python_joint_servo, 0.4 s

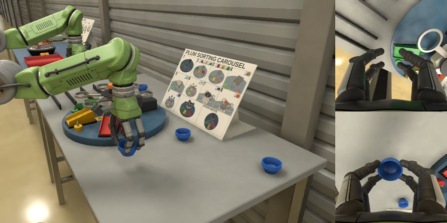R joints 26 -9 37 80 128 137 6, 426 -370 100, 0 -1 -100, -9 100 -1, 40, tips 19 -30 145, 18 26 146, -18 25 145, -18 -29 146. L joints 0 -25 71 64 126 140 -113, 455 197 163, 0 0 -100, 51 -86 0, 31, tips 19 24 147, 18 -23 146, -18 -24 147, -18 23 147. Torso joints 808. Base. Camera 159 -1019 489, 49 78 -39, 85 -53 0
right.servo_j([0.461, -0.162, 0.639, 1.397, 2.236, 2.386, 0.113])
right.gripper.move(0.040)
right.move_thumb(0.019, -0.030, 0.145)
right.move_index(0.018, 0.026, 0.146)
right.move_middle(-0.018, 0.025, 0.145)
right.move_ring(-0.018, -0.029, 0.146)
left.servo_j([-0.002, -0.443, 1.235, 1.108, 2.198, 2.443, -1.974])
left.gripper.move(0.031)
left.move_thumb(0.019, 0.024, 0.147)
left.move_index(0.018, -0.023, 0.146)
left.move_middle(-0.018, -0.024, 0.147)
left.move_ring(-0.018, 0.023, 0.147)
torso.move(0.808)
base.move(0.000, 0.000, 0.000)

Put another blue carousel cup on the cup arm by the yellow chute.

right.servo_j([0.169, -0.295, 0.781, 1.478, 2.095, 2.584, 0.099])
right.gripper.move(0.025)
right.move_thumb(0.019, -0.025, 0.144)
right.move_index(0.018, 0.012, 0.141)
right.move_middle(-0.018, 0.012, 0.142)
right.move_ring(-0.018, -0.013, 0.142)
left.servo_j([-0.001, -0.443, 1.235, 1.109, 2.199, 2.443, -1.974])
left.move_thumb(0.019, 0.025, 0.147)
left.move_index(0.018, -0.024, 0.146)
left.move_middle(-0.018, -0.024, 0.146)
left.move_ring(-0.018, 0.023, 0.146)
